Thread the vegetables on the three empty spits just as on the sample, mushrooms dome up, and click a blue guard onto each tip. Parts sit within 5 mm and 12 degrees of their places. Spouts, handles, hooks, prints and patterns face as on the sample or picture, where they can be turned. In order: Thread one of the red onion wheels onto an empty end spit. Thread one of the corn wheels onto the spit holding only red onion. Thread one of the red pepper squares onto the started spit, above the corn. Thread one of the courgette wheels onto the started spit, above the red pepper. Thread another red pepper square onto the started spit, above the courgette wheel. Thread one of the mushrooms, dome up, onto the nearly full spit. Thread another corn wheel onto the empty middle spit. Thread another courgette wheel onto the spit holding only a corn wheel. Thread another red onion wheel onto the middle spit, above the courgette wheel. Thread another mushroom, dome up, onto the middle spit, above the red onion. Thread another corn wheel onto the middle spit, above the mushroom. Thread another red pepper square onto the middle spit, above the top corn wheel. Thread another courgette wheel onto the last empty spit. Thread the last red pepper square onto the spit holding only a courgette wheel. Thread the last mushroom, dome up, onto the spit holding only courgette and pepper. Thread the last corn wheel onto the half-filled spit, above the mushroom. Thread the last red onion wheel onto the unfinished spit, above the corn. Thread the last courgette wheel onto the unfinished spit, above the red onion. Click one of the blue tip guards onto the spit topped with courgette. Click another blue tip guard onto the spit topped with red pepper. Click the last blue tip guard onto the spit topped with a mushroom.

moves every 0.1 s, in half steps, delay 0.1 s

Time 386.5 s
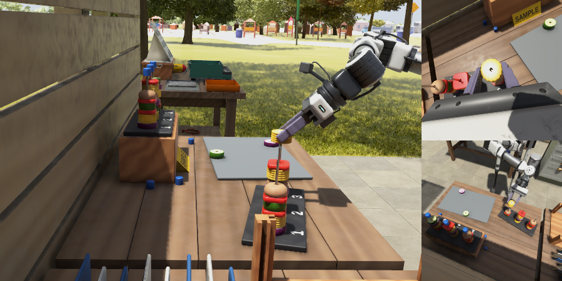C515 R545569490429569513518500598042e620521566

R500596500
R500594500
R500578500
R500558500
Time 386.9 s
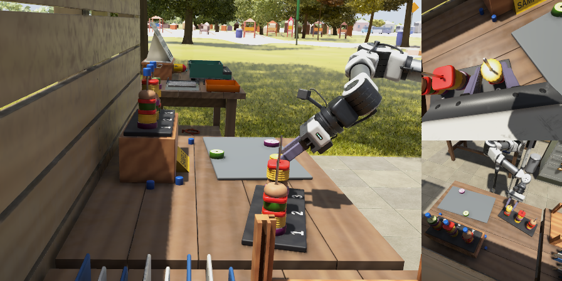C515 R545584490429569513518500598042e619528566

R500538500
hold
hold
R500514500501500494514
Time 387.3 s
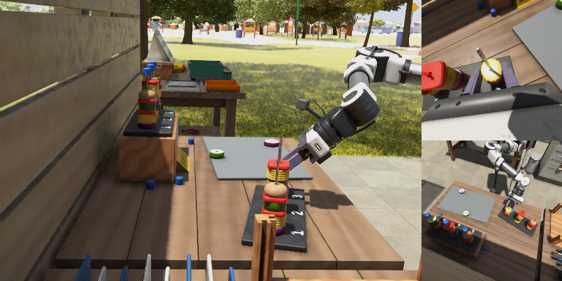C515 R545586490429569513518500598042e618529566

R500502500
R500500500
hold
hold
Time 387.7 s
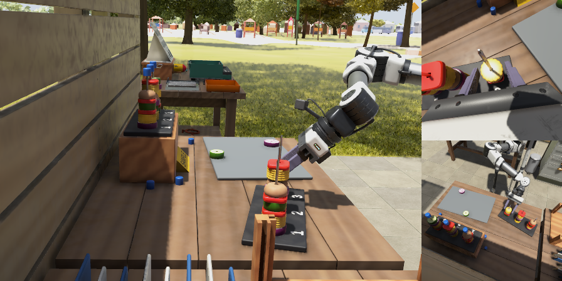C515 R545586490431571513518499598056e619529565

hold
R500500500
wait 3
R512496499
R524492496
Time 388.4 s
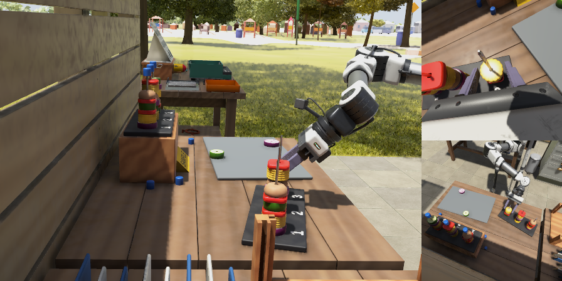C515 R545586490431571513518499598056e619528566

R537488496
R546486497500500500505
R547486509e514482522
R544490523e520482532
